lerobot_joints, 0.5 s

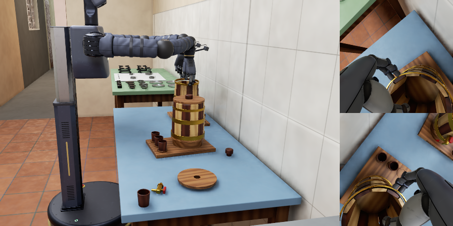R joints 87 12 -84 67 85 -95 146, 604 1 260, 0 59 -80, -1 -80 -59, 56, tips 15 11 124, 24 82 125, 6 82 125, -10 40 66, -21 39 60. L joints 87 25 -83 75 82 -101 141, 604 111 267, 0 -50 -86, 2 -86 50, 56, tips 15 -11 124, 24 -81 125, 6 -82 125, -10 -40 66, -21 -39 60. Torso joints 731. Base. Camera 121 -1743 559, 20 94 -27, 98 -20 2
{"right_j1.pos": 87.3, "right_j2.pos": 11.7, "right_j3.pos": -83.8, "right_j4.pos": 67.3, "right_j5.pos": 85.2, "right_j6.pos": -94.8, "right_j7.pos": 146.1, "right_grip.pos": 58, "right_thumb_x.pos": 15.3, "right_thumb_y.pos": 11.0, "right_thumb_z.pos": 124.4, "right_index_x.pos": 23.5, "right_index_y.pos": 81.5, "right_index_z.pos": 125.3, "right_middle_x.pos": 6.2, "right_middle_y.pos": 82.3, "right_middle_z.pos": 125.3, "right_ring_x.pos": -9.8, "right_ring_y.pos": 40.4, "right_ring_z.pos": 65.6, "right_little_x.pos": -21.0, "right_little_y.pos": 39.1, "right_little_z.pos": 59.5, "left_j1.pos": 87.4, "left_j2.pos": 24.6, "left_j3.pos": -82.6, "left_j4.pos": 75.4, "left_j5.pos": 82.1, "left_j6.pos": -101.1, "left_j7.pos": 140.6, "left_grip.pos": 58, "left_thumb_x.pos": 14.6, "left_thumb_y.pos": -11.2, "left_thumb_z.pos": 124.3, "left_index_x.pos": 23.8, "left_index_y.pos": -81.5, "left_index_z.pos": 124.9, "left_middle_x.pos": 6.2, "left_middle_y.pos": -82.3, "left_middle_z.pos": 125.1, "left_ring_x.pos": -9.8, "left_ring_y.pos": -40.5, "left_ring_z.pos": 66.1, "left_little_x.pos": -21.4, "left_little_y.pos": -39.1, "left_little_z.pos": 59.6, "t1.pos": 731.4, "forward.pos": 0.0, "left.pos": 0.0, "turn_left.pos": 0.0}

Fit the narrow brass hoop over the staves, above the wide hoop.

{"right_j1.pos": 86.7, "right_j2.pos": 9.9, "right_j3.pos": -84.4, "right_j4.pos": 65.9, "right_j5.pos": 84.7, "right_j6.pos": -94.5, "right_j7.pos": 146.0, "right_grip.pos": 42, "right_thumb_x.pos": 15.4, "right_thumb_y.pos": 11.1, "right_thumb_z.pos": 124.4, "right_index_x.pos": 22.6, "right_index_y.pos": 75.4, "right_index_z.pos": 125.1, "right_middle_x.pos": 5.8, "right_middle_y.pos": 71.1, "right_middle_z.pos": 124.0, "right_ring_x.pos": -9.9, "right_ring_y.pos": 40.4, "right_ring_z.pos": 65.6, "right_little_x.pos": -21.4, "right_little_y.pos": 39.1, "right_little_z.pos": 58.9, "left_j1.pos": 85.5, "left_j2.pos": 25.7, "left_j3.pos": -82.1, "left_j4.pos": 76.4, "left_j5.pos": 81.8, "left_j6.pos": -98.4, "left_j7.pos": 140.2, "left_grip.pos": 42, "left_thumb_x.pos": 14.7, "left_thumb_y.pos": -11.3, "left_thumb_z.pos": 124.3, "left_index_x.pos": 23.2, "left_index_y.pos": -75.4, "left_index_z.pos": 124.4, "left_middle_x.pos": 6.0, "left_middle_y.pos": -71.3, "left_middle_z.pos": 123.2, "left_ring_x.pos": -9.9, "left_ring_y.pos": -40.5, "left_ring_z.pos": 65.7, "left_little_x.pos": -21.1, "left_little_y.pos": -39.1, "left_little_z.pos": 59.7, "t1.pos": 731.4, "forward.pos": 0.0, "left.pos": 0.0, "turn_left.pos": 0.0}
